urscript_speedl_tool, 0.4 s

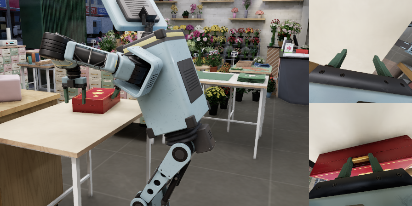R -253 450 1916, -47 88 10, -19 1 -98, 47. L -390 374 1468, 1 100 0, 98 -1 -19, 80. Base. Camera 525, 0 25 97, 100 -2 0

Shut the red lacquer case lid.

speedl(in_tool([-0.002, -0.001, 0.001, -0.01, 0.00, 0.00]), a=5) # right
rq_move(96) # right
speedl(in_tool([0.000, 0.000, 0.000, 0.00, 0.00, 0.00]), a=5) # left
rq_move(70) # left
set_base([0.000, 0.000, 0.000])
